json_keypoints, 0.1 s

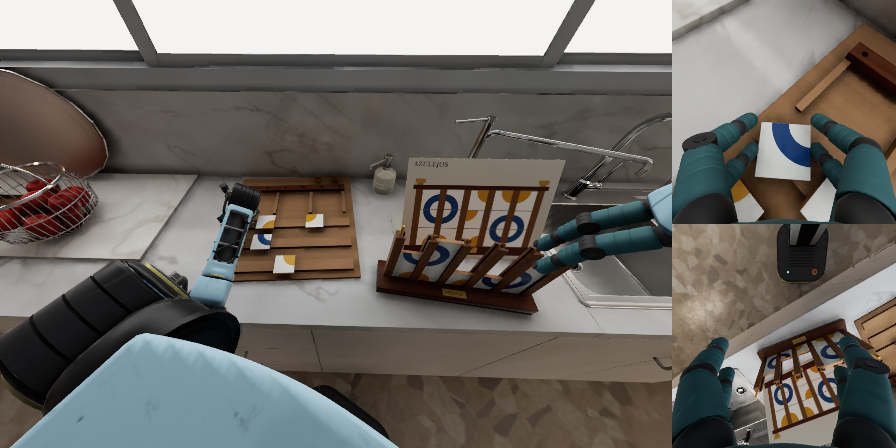R 380 -159 1306, 0 0 -100, 0 100 0, 112, tips 19 -66 131, 19 66 131, -19 66 131, -19 -66 131. L 393 600 964, 12 60 -79, 98 -20 0, 54, tips 18 35 131, 19 -35 131, -19 -36 131, -19 37 131. Base. Head 32 49. Camera 119 41 1532, 56 35 -75, 52 -85 0
{"right": {"points": [379.9, -158.7, 1426.5, 379.8, -224.6, 1306.5, 379.7, -92.9, 1306.5], "thumb": [18.6, -65.9, 131.2], "index": [18.6, 65.7, 131.2], "middle": [-18.6, 65.7, 131.2], "ring": [-18.6, -65.7, 131.2]}, "left": {"points": [378.4, 527.1, 1058.1, 429.7, 592.2, 963.7, 356.8, 606.8, 963.5], "thumb": [18.3, 35.4, 131.1], "index": [18.6, -35.2, 130.9], "middle": [-18.6, -35.9, 130.9], "ring": [-18.6, 37.1, 131.5]}, "base": [0.0, 0.0, 0.000], "head": [0.550, 0.849]}

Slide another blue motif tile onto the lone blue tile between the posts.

{"right": {"points": [380.2, -158.2, 1426.4, 379.9, -224.0, 1306.4, 379.9, -92.3, 1306.5]}, "left": {"points": [386.6, 524.7, 1057.0, 429.1, 596.1, 962.7, 354.7, 601.8, 963.0], "thumb": [18.3, 35.5, 131.1], "middle": [-18.6, -31.3, 130.4], "ring": [-18.6, 32.8, 130.5]}, "base": [0.0, 0.3, 0.000]}
